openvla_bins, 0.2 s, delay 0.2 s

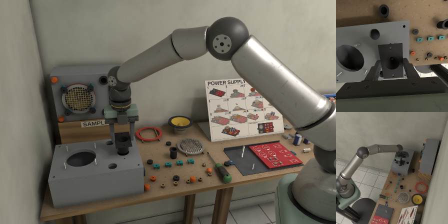R -163 91 892, -4 89 45, 96 -8 25, 55. Base. Camera 670, 4 -89 -45

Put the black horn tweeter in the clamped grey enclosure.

128 134 131 128 128 128 104 128 128 128
